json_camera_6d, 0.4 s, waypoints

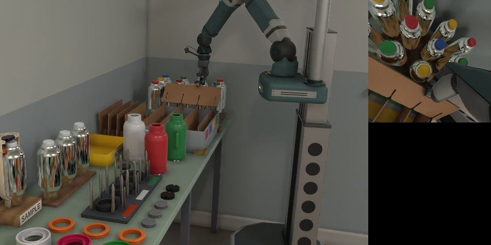R 74 -190 2473, -25 91 -34, 32 41 86, 0, tips 15 40 123, 16 52 126, 7 45 63. Base. Camera 689, 4 -96 -27
{"arm": {"position": [0.074, -0.190, 2.473], "rotation": [-0.915, -0.105, 0.390, 0.319, 0.406, 0.856], "gripper": 0.000, "thumb": [0.015, 0.040, 0.123], "index": [0.016, 0.052, 0.126], "middle": [0.007, 0.045, 0.063]}, "base": [0.000, 0.000, 0.000]}

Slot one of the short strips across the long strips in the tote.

{"arm": {"position": [0.070, -0.173, 2.461], "rotation": [-0.915, -0.105, 0.390, 0.320, 0.404, 0.857], "gripper": 0.000, "thumb": [0.020, 0.070, 0.108], "index": [0.023, 0.021, 0.108], "middle": [0.007, 0.045, 0.063]}, "base": [0.000, 0.000, 0.000]}
